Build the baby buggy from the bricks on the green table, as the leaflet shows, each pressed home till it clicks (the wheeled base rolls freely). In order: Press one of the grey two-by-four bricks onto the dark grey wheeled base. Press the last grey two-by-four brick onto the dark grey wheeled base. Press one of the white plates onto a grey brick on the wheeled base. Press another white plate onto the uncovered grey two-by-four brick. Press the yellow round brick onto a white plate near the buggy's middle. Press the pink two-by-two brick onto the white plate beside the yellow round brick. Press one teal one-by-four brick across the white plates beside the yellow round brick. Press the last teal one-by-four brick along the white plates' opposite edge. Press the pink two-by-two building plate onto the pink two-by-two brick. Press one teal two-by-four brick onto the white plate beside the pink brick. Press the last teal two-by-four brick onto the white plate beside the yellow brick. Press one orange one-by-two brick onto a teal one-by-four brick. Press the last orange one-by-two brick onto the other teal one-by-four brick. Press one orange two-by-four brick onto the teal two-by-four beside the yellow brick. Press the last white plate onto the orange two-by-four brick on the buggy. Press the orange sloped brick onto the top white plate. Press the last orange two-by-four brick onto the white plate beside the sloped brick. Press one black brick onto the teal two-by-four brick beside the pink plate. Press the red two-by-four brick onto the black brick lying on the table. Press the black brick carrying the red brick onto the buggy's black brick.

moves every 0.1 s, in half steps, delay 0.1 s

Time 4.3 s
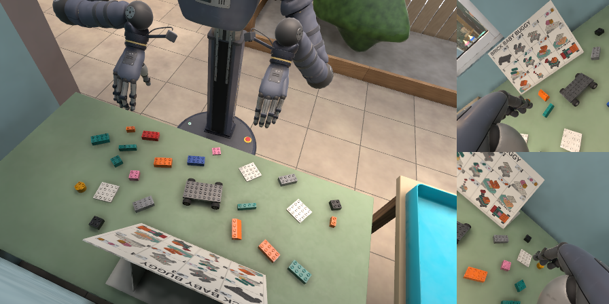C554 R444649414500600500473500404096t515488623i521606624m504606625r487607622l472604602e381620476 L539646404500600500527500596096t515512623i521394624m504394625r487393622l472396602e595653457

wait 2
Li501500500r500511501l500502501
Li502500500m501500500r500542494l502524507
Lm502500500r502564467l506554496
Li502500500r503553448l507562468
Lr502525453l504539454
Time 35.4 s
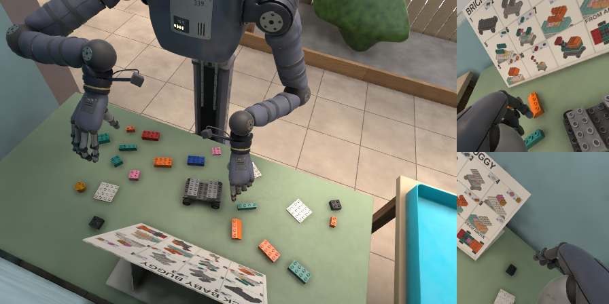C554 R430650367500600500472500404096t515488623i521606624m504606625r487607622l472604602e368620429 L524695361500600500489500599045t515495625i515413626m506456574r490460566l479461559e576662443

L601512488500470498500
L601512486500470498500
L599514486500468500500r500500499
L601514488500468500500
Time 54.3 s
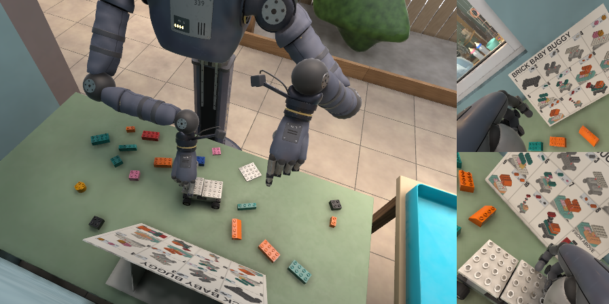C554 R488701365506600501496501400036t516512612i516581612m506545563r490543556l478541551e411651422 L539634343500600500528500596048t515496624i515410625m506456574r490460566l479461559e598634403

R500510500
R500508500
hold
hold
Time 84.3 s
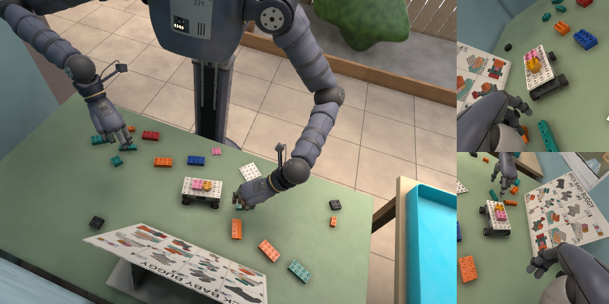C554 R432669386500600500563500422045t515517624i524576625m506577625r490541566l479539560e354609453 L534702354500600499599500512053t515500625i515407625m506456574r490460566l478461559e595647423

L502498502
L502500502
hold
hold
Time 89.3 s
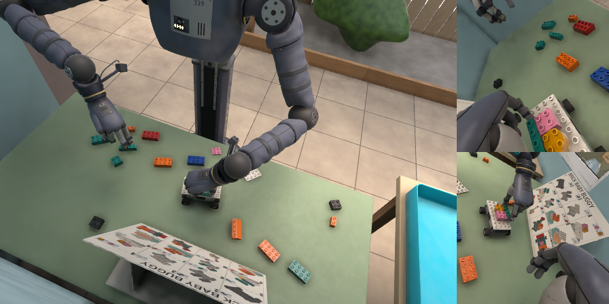C554 R432669386500600500563500422045t515517624i524576625m506577625r490541566l479539560e354609453 L494697359500600500600500490040t515494625i515421625m506455563r490457556l478458551e574656408

L504522499t501473497
hold
hold
hold
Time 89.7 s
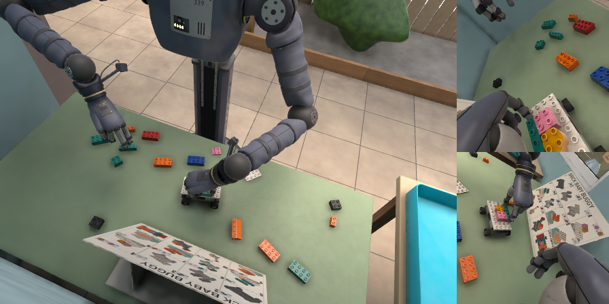C554 R432669386500600500563500422045t515517624i524576625m506577625r490541566l479539560e354609453 L494698359500600500600500491040t515493625i515421625m506455563r490457556l478458551e574656408

L504506501t501480499i502520497
L504498501t500493500i500507500
L502496500t500501500i500499500
L500494500t500502500i500498500
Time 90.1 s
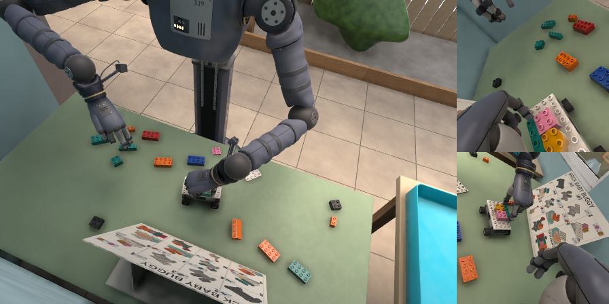C554 R432669386500600500563500422045t515517624i524576625m506577625r490541566l479539560e354609453 L494698359500600500600500490041t515494625i515420625m506455563r490457556l478458551e574656408

L500488500t500503500i500497500
L500480500t500504500i500496500
L500472500t500507500i500489500m500501505r500502503l501502503
L500470500t500504500i500491500m500502507r500503504l501503504
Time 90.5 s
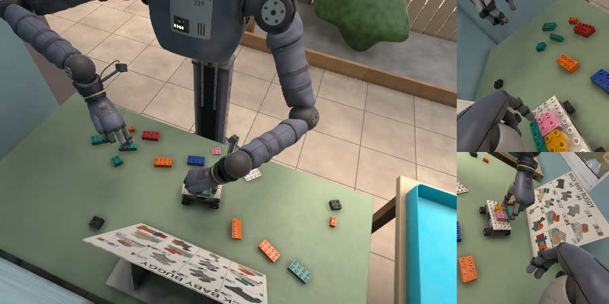C554 R432669386500600500563500422045t515517624i524576625m506577625r490541566l479539560e354609453 L494695359500600501600500490046t515497625i515417625m506455563r490457556l478458551e574656407

L500482500t500499500m500502508r500502506l500502504
L500494500m500500506
Lm500499504l500500502
Lm500499503r500500502
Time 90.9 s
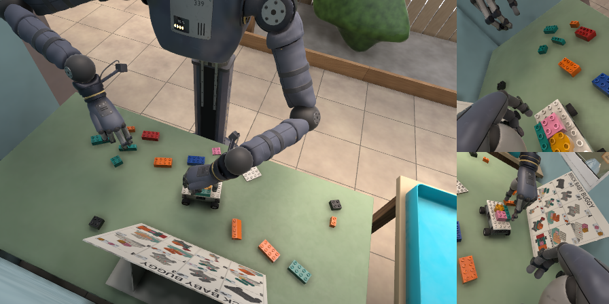C554 R432669386500600500563500422045t515517624i524576625m506577625r490541566l479539560e354609453 L494691359500600501600500490051t515499625i515408625m506457572r490460562l478460555e575655406

Lr500500502l501500502
Lr500500502e514484488
Lr500500502l500500502e532464471
Lr500500502l500500502e540452461
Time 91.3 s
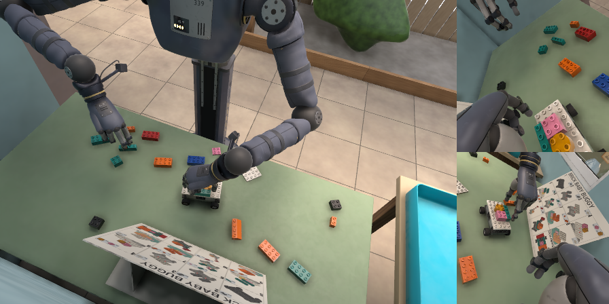C554 R432669386500600500563500422045t515517624i524576625m506577625r490541566l479539560e354609453 L494691359500600501600500490051t515498625i515408625m506456574r490459564l479460557e576654405

Le536450462
Le533450462
Ll501501501e527450463
Le523450466
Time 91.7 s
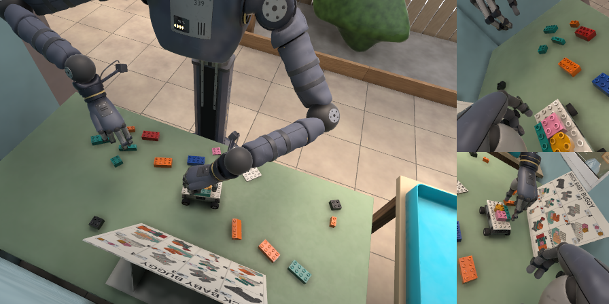C554 R432669386500600500563500422045t515517624i524576625m506577625r490541566l479539560e354609453 L494691359500600501600500490051t515498625i515408625m506456574r490459566l478460559e583643397

Le519450467
Le515452467
Le508464476
hold
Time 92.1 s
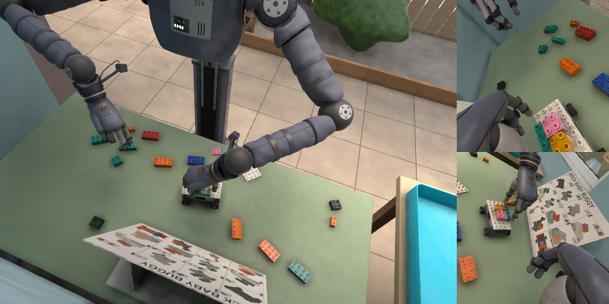C554 R432669386500600500563500422045t515517624i524576625m506577625r490541566l479539560e354609453 L494691359500600501600500490051t515498625i515408625m506456574r490460566l479461560e587633389

hold
hold
hold
R486480486500510500500 L484486513500498500500t500507500i500494500
R469458469500520500500 L466476526500496500500
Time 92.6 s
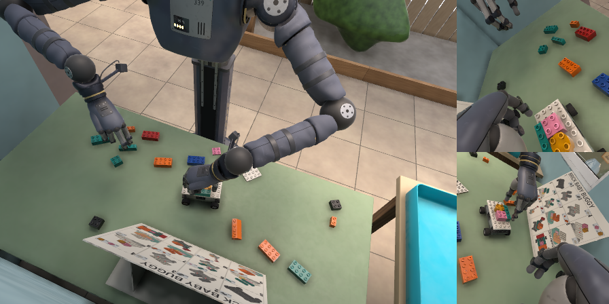C554 R432669386500600500563500422045t515517624i524576625m506577625r490541566l479539560e354608453 L494691359500600501600500490051t515498625i515408625m506456574r490460566l479461560e588631388

R454438455500530500500 L442480542500494500500
R445428446500536500500 L424492555500494500500
R442422440500540500500 L414502560500494500500
R442422440500540500500 L414508560500492500500
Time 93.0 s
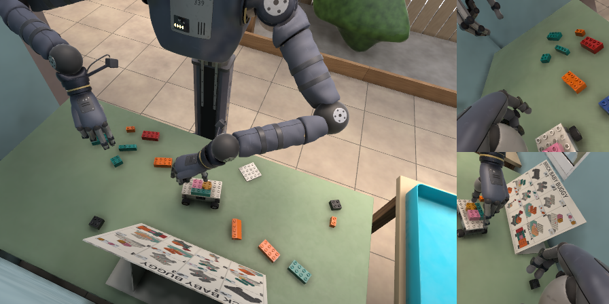C554 R425659379500600500549500413045t515517624i524576625m506577625r490541566l479539560e353604453 L485688365500600501600500494061t514505625i515402625m506456574r490460566l479461560e582634386

R442422440500540500500 L416512560498492500500
R445424444500538502500 L417514562498492500500
R454436453500532502500 L416516560500492500500
R466452465500524500500 L416518560500492500500
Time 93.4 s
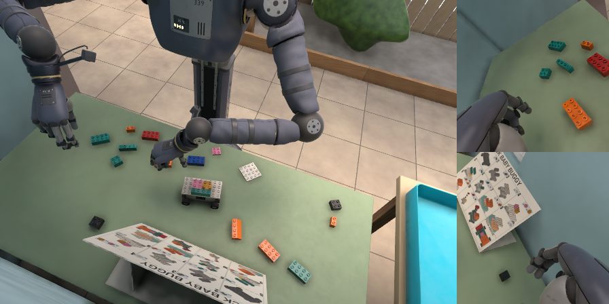C554 R411640364500600500518500402045t515517624i524576625m506577625r490541566l479539560e353599449 L465690380500600500600500500061t514505625i515402625m506456574r490460566l479461560e567644387

R481474481e501486492 L418520559498492500500
Re500492498 L418524559498492500500
R500500500498500502500 L418524559500494502500
L418524559500494502500
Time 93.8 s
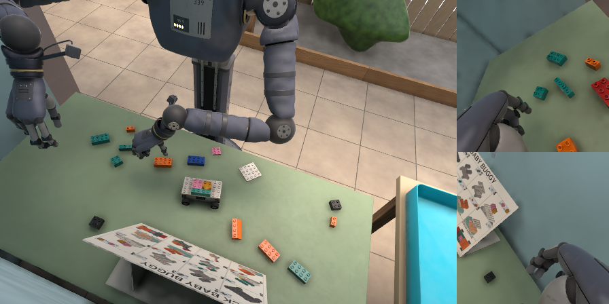C554 R406634359501600500507500400045t515517624i524576625m506577625r490541566l479539560e353596446 L447694392501600500600499506061t514505625i515402625m506456574r490460566l479461560e550654392

L418524558498492500500
L420524557498492500500
L435518549500494500500
L451514536500496500500
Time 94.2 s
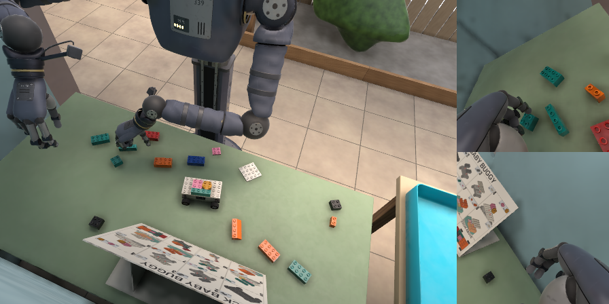C554 R406634359500600500507500400045t515517624i524576625m506577625r490541566l479539560e353596446 L429700405501600500599500511061t515505625i515402625m506456574r490460566l479461560e532660400

L475508520
hold
hold
L502500498500500502500
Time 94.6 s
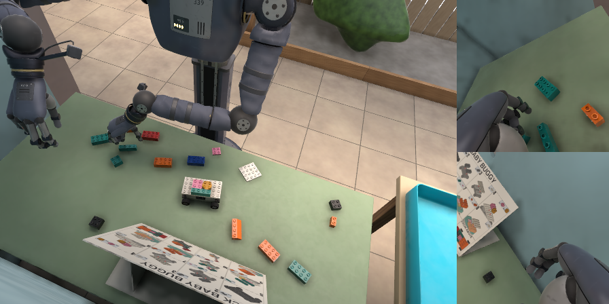C554 R406634359500600500507500400045t515517624i524576625m506577625r490541566l479539560e353596446 L422702410501600500599499513061t515505625i515402625m506456574r490460566l479461560e526661404

L500500500
L500508498t500496500i500505500e501500494
L499526496
R500498500 L499540496t500496500
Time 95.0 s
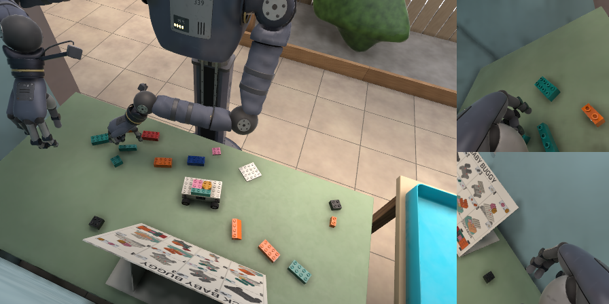C554 R406634359500600500507500400045t515517624i524576625m506577625r490541566l479539560e353596446 L422702410500600500599500513060t515504625i515403626m506456574r490460566l479461560e526661404

L500542500500500502500t500497500i500504500
L500534500t500496500i500504500
L502520500i500504500
L500508500t500497500i500504500
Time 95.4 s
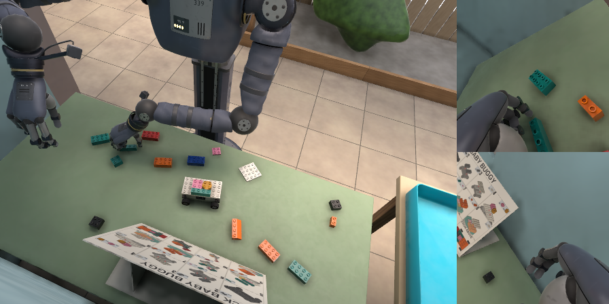C554 R406634359500600500507500400045t515517624i524576625m506577625r490541566l479539560e353596446 L422711409499600500599501513051t515499625i515409626m506456574r490460566l479461560e527662405

Lt500497500i500504500
Lt500497500i500504500
Lt500497500i500504500
Lt500497500i500504500
Lt500497500i500504500
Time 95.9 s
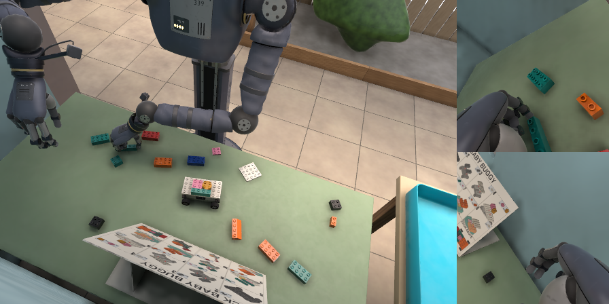C554 R406634359500600500507500400045t515517624i524576625m506577625r490541566l479539560e353596446 L422712409499600500599501513044t515495625i515415626m506456574r490460566l479461560e527662406

Lt500497500i500505500
Lt500498500i500503500
Lt501491500i501509499m500500498r500500498l500499498
Lt501484499i502515498m500500497r500500497l500500497
Lt501483499i502516498m500500497l501500497
Lt501481499i502518498m500500497r500500497l501500497
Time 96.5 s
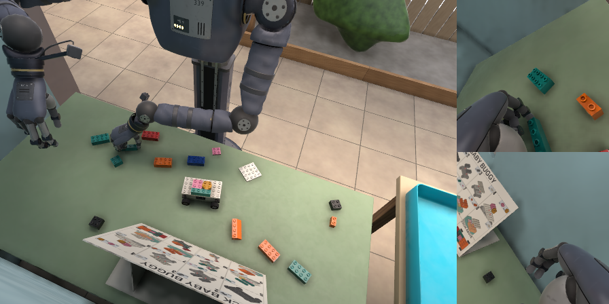C554 R406634359500600500507500400045t515517624i524576625m506577625r490541566l479539560e353596446 L422712409499600500599501513040t515493625i515419625m506456573r490460564l479461558e527662406

Li501518498m500500497r500500497
L500484500m500500497l500500498
L500458500t501481498m500500497r500500497l500500498
L519440491
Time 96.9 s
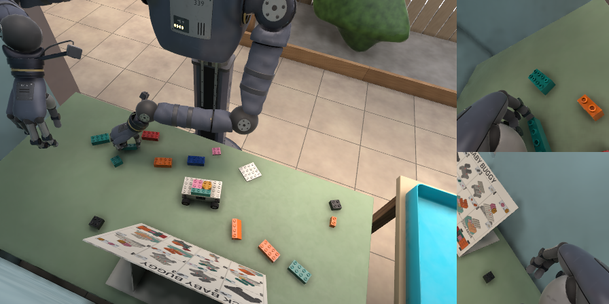C554 R406634359500600500507500400045t515517624i524576625m506577625r490541566l479539560e353596446 L422710409499600500599501513040t515493625i515420625m506456569r490460561l479461555e527662406

L553438475500504498500m500500497r500499497l500499498
L581444461500508498500
L594456453500510500500m500500497r500499498l500499498
L598466452502510500500
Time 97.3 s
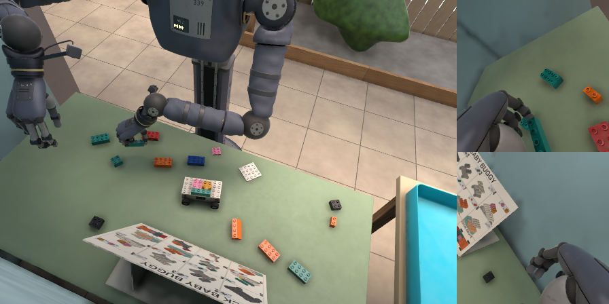C554 R406634360500600500507500400045t515517624i524576625m506577625r490541566l479539560e353596446 L432698405500600500599501510039t515492624i515419626m506456566r490459558l479460553e535660399

L598470452502508500500m500499498r499499498l500499499e597464458
L598472452500508498500
L597476450500508498500
L599478450500508500500
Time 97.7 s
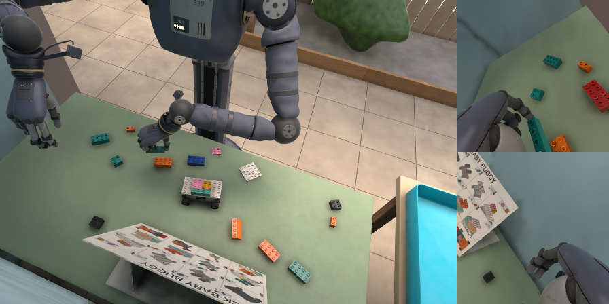C554 R406634359500600500507500400045t515517624i524576625m506577625r490541566l479539560e353597446 L455690393500600500600500503040t515492624i515419626m506455563r490458556l478459551e556652391

L601480450500508500500
L600482452502510498500
L599486450502510498500
L599496450500508500500
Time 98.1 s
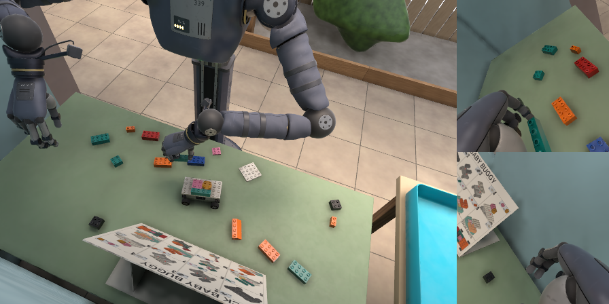C554 R406634359500600500507500400045t515517624i524576625m506577625r490541566l479539560e353597446 L474687384500600500600500498040t515492624i515419626m506455563r490458556l478459551e577641388

L599508450500508500500
L581524463
L547542476500504500500
L517542491
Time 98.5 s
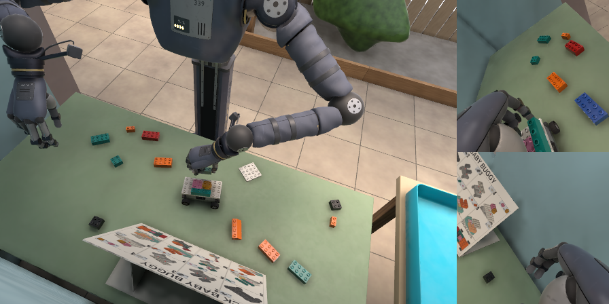C554 R406634359500600500507500400045t515517624i524576625m506577625r490541566l479539560e353597446 L496689373500600500600500492040t515492624i515419626m506455563r490458556l478459551e593629392

L504522497500502498500
hold
hold
hold
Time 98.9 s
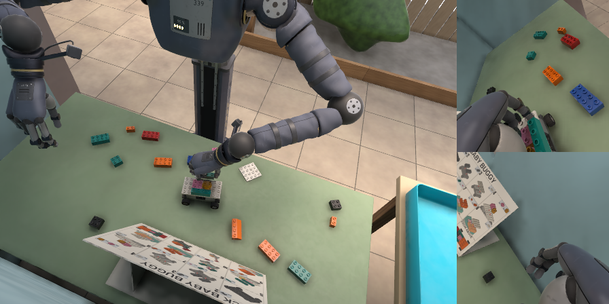C554 R406634359500600500507500400045t515517624i524576625m506577625r490541566l479539560e353597446 L497693372500600500600500491040t515492624i515419626m506455563r490458556l478459551e594629393

L497506492502500502500
L493512483502498502500
L494512487500498502500
L497508496
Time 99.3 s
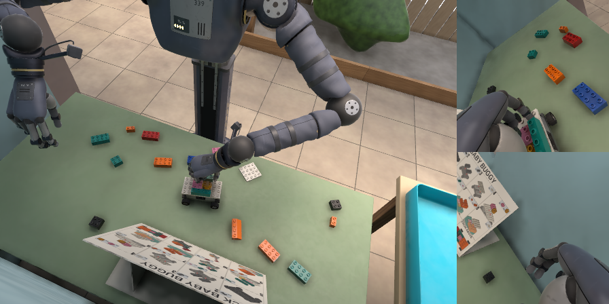C554 R406634359500600500507500400045t515517624i524576625m506577625r490541566l479539560e353597446 L496695370499600501600501491040t515492624i515419626m506455563r490458556l478459551e593630392

L500508500
L500510500
L500508500
hold
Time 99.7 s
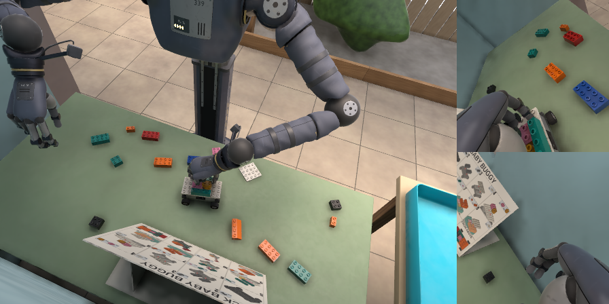C554 R406633360500600500507500400045t515517624i524576625m506577625r490541566l479539560e353597446 L495697370499600500600501492040t515492624i515419625m506455563r490458556l478459551e592631392

hold
hold
hold
L502508502t502478498i502521496r500499500l500499500
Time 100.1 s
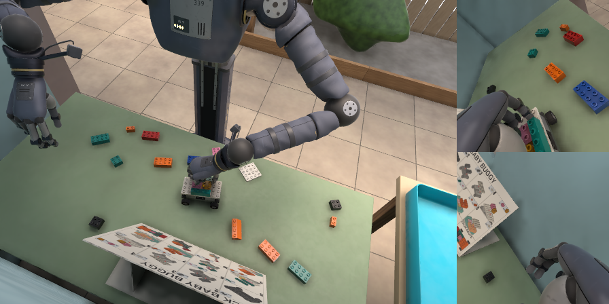C554 R406634360500600500507500400045t515517624i524576625m506577625r490541566l479539560e353597446 L495697370499600500600501491040t515492624i515419625m506455563r490458556l478459551e592631392

L502512500t502474497i502525495
L502514500i502526495
L502516502
L502516500t503473496
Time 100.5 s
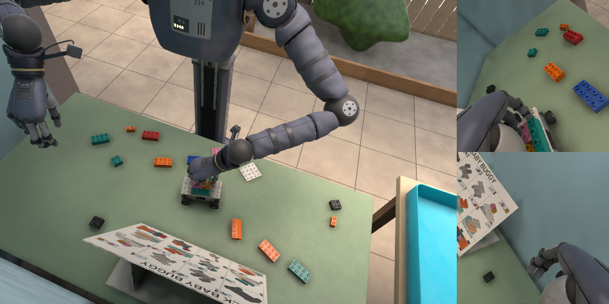C554 R406634360500600500507500400045t515517624i524576625m506577625r490541566l479539560e353596446 L495698370499600500600501491040t515492624i515420625m506455563r490457556l478458551e592631392

L502518500
L504518499
hold
hold
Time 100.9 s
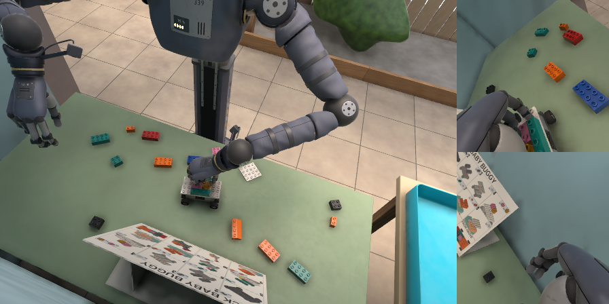C554 R406633360500600499507499400045t515517624i524576625m506577625r490541566l479539560e353596446 L495698370499600500600501491039t515492624i514420625m506455563r490457556l478458551e591632392

Lt501474497
L504510499t501487500i502513499
L504500499t501500500i500501500
L504496499t500501500i500498500
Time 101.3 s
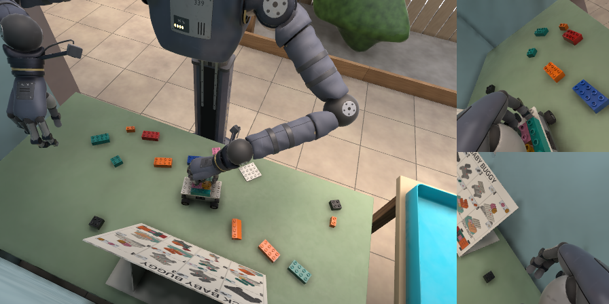C554 R406634360500600500507500400045t515517624i524576625m506577625r490541566l479539560e353597446 L495698370499600500600501491040t515493624i515420625m506455563r490457556l478458551e592632392

L502496500t500502500i499497500
L500492500t500503500i500496500
L500484500t500507500i500491500m500501503r500501502l500501501
L500476500t500505500m500500506r500501504l501502505
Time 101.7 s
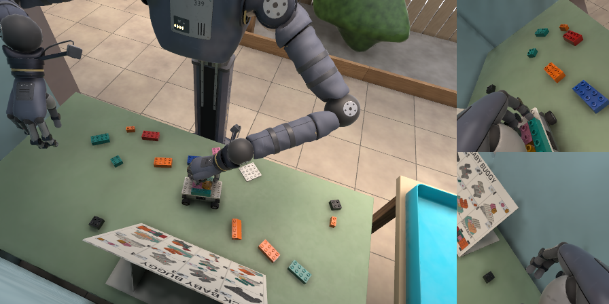C554 R406634359500600500507500400045t515517624i524576625m506577625r490541566l479539560e353597446 L496696370499600500600501491045t515496624i514416625m506455563r490457556l478458551e592631392

L500470500t500502500m500500506r500501503l500501503
L500474500m500500506r500501506l501502505
Lm500501505l501501504
Lm500501504r500501505
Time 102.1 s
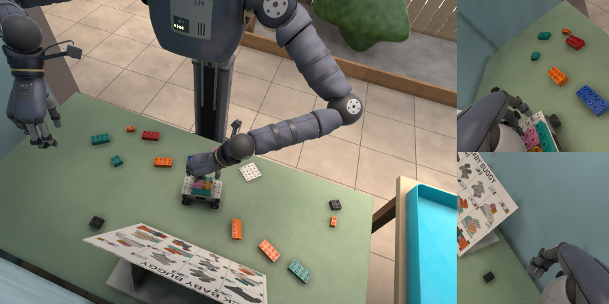C554 R406634359500600500507500400045t515517624i524576625m506577625r490541566l479539560e353596446 L496691370499600500600501492052t515499624i514408625m506456570r490459562l478460556e593629392

L500500500m500500503r500500502
Lr500500502l500500501
Li501499500l500500501
Lt500503500i501495500
Lt500508500i500491500
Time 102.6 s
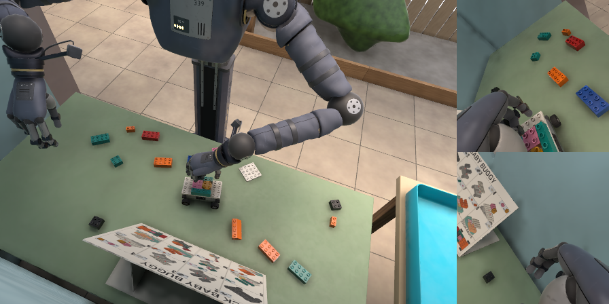C554 R406634359500600500507500400045t515517624i524576625m506577625r490541566l479539560e353597446 L496691370499600500600501492052t515499624i515408625m506456574r490459566l479461559e593629392

Lt500511500i500488499
Lt500510499i500491498
hold
hold
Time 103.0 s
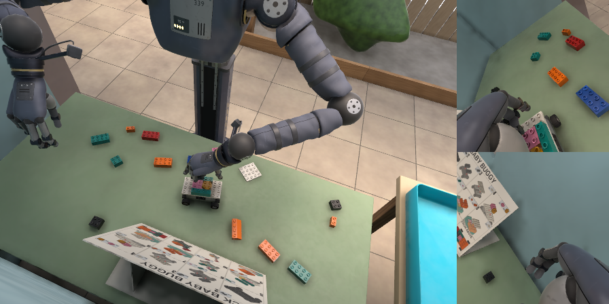C554 R406634359500600500507500400045t515517624i524576625m506577625r490541566l479539560e353597446 L496691370499600500600501492069t515511623i515397624m506456574r490459566l479461559e593629392

Li500497499
hold
L504492510500498500500t500492501i500508500
L507478529500494500500t500489501i500512501
L515478556500492500500t500487501i500512501
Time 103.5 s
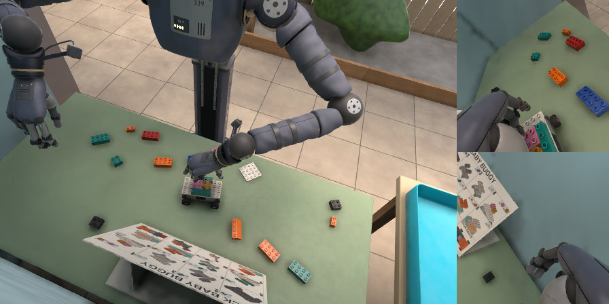C554 R406634359500600500507500400045t515517624i524576625m506577625r490541566l479539560e353597446 L496690371499600500600501492069t515511623i515397625m506456574r490459566l479461559e594629392

L521496584500488498500t500489497i500512490
L526516599500486498500t500489491i500512485
L526528603500486500500t501487483i501511483
L526538599500486500500t501490485i501508490
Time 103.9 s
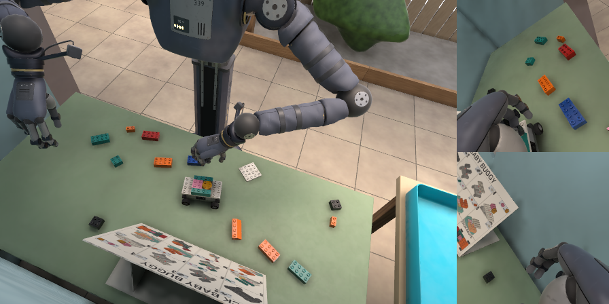C554 R406634359500600500507500400045t515517624i524576625m506577625r490541566l479539560e353597446 L500689387500600500600500500042t515494622i515418618m506456574r490459566l479461559e601627400

L523546596500486500500t501490490i501503496
L521546584500488500500t500496496i501503499
L517540566500490498500t500497499i500501500
L511528541500492498500t500498500i501505499m500500499r500500499
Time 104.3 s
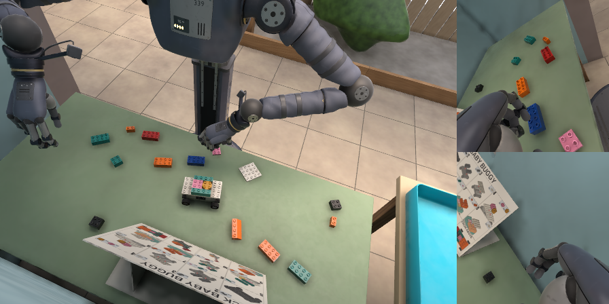C554 R406634359500600500507500400045t515517624i524576625m506577625r490541566l479539560e353597446 L505698407499600500599501510027t517482607i516424608m506456574r490459566l479461559e606629413

L504512515t500499500i500501500m500501500r500501500
Lt500497499i500503499m500500499
Lt500499500i499499501m500500501r500500501
L500500500
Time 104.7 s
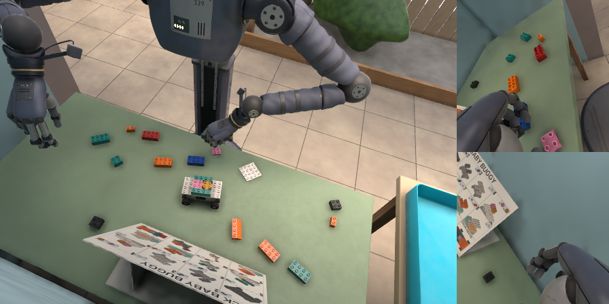C554 R406634359500600500507500400045t515517624i524576625m506577625r490541566l479539560e353596446 L506702412500600500599500514023t516480606i517427607m506457574r490460566l479461559e607631417

L500510500t500501500
L500530500t500501500i500499500
L498544498
L498548498
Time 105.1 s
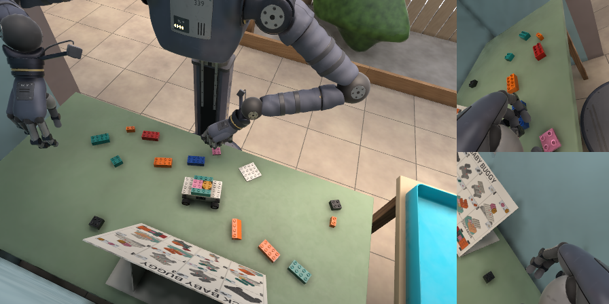C554 R406634359500600500507500400045t515517624i524576625m506577625r490541566l479539560e353597446 L507705412500600500599500514023t516480606i516426608m506456575r490460566l479461559e606632417

L500546498
L500540500
L500532500
L500520500
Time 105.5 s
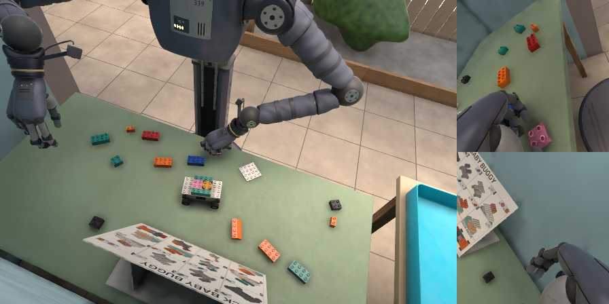C554 R406634359500600500507500400045t515517624i524576625m506577625r490541566l479539560e353597446 L506713412500600500599500514024t516480606i516426608m506456575r490460566l479461559e604636419

L500510500
L500504500
hold
hold
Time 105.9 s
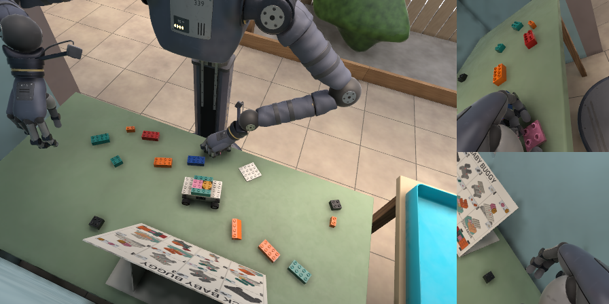C554 R406634359500600500507500400045t515517624i524576625m506577625r490541566l479539560e353597446 L506717412500600500599500514024t516480606i516426608m506456575r490460566l479461559e603637419

Lt500497500i500504500
Lt501496500i501505500
Lt501495500i501505500
Li501505500
L500500500500502500500i500505500
